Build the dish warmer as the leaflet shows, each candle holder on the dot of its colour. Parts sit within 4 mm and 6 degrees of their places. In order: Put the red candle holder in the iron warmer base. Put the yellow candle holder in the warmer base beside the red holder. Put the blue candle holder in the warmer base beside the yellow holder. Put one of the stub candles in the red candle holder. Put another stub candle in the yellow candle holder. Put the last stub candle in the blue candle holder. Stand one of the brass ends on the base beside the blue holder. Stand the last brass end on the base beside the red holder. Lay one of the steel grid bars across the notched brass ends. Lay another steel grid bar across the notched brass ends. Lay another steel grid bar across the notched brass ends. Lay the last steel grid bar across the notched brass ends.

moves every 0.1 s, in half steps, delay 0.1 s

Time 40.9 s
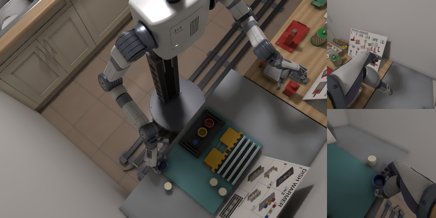C570 R467848295541589481459500409032t515514624i515579626m506543574r490541566l479539559e408794393 L621791375519578441402511483096t515512623i521394624m504394625r487393622l472396602e580793474

Rt500504500i500494500
Rt500499500i500498500
Rt501506499i501493499
Rt501513498i502487497m500500497r500500497l500501498
Rt501519497i502482496l501500497
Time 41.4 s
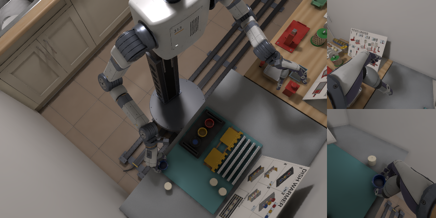C570 R467848295541589481459500409029t515516624i515575626m506543574r490541566l479539559e408794393 L621791375519578441402511483096t515512623i521394624m504394625r487393622l472396602e580793474

R500496500m500500497r500500497l501501497
R500478500t502519497i502483497m500500497r500500497l501501497
R502456501m500500497
R511432509500496500500m500500497r500500497l500500498e478488490
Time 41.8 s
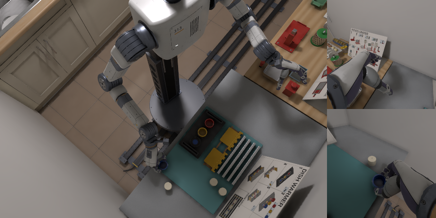C570 R467844295541589481459500409027t515517624i515574625m506543569r490541561l479540555e406793393 L621791375519578441402511483096t515512623i521394624m504394625r487393622l472396602e580793474

R527420518501490503500i502482496m500500497r500500497l500500498e476486482
R553442535500478507500e489492480
R579470550500470512500m500500497r500501497l500501498e503502479
R592488557502466513500
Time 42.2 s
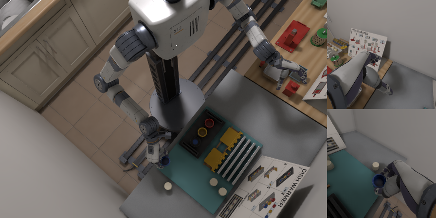C570 R475831301540591486470499405027t515517624i515574625m506543566r490541558l479540553e404792389 L621791375519578441402511483096t515512623i521394624m504394625r487393622l472396602e580793474

R593496558502464513500
R592500557502464513500m500501498r499501499l500501499
R591500559503464511500e533514471
R589510558503464511500e536514470
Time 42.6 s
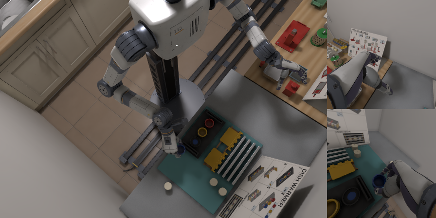C570 R495830314533595497496498400028t515517624i515574625m506544563r490542556l478541551e410795384 L621791375519578441402511483096t515512623i521394624m504394625r487393622l472396602e580793474

R583522552501466510500e541516477
R556538535500478507500e531514490
R525546517501490503500
R506532506
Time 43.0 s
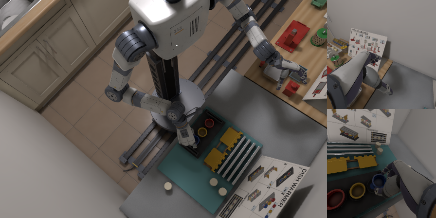C570 R510836324526597503517499401028t515517624i515574625m506544563r490542556l478542551e417798381 L621791375519579441402511483096t515512623i521394624m504394625r487393622l472396602e580793474

hold
R500500500
hold
hold
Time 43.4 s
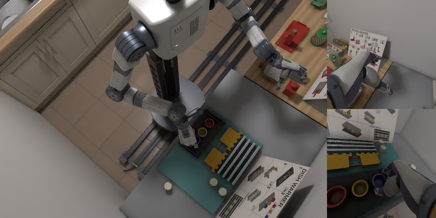C570 R510839324526596504517499401028t515517624i515574625m506544563r490542556l478542551e417798382 L621791375519578441402511483096t515512623i521394624m504394625r487393622l472396602e580793474

hold
R498506499
R498510499502498501500
R498512499
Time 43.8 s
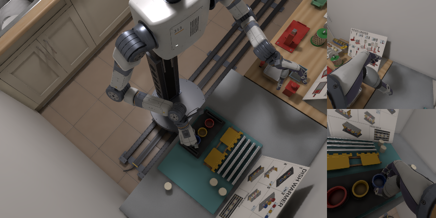C570 R510840324526596504517500402028t515517624i515574625m506544563r490542556l478542551e417798381 L621791375519578441402511483096t515512623i521394624m504394625r487393622l472396602e580793474

R500512500500500500500
R505508503
R508506502500500496500
R502508501502500485500
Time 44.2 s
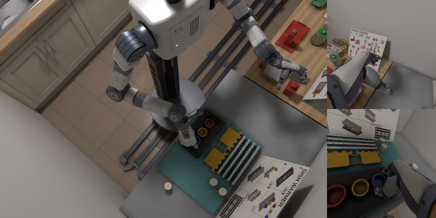C570 R511842324526596505518500402028t515517624i515574625m506544563r490542556l478542551e418798382 L621791375519579441402511483096t515512623i521394624m504394625r487393622l472396602e580793474

R492510498504500477500
R489512498505500475500
R489512498504500477500
hold
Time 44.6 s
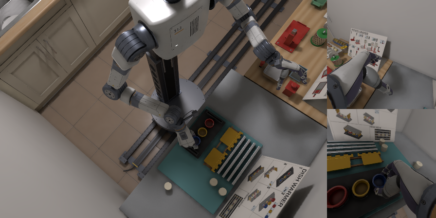C570 R510844324541591507518500402028t515517624i515574625m506544563r490542556l478542551e411795384 L621791375519578441402511483096t515512623i521394624m504394625r487393622l472396602e580793474

R498502499500500496500
hold
hold
Rt501514498i501487498m500501500
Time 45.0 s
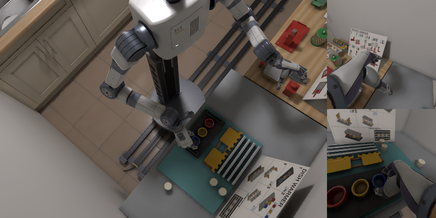C570 R509845324545589508518500402028t515517624i515575626m506545563r490542556l478542551e410795384 L621791375519578441402511483096t515512623i521394624m504394625r487393622l472396602e580793474

Rt500505499i500495499m500501500
Rt500499500i500501500m500499500
Rt500497500i500503500m500499500
Rt500495500i500505500
Rt500491500i500510500m500499505r500500503l501498502
Rt500494500i500508500m500499507r500499504l501497503
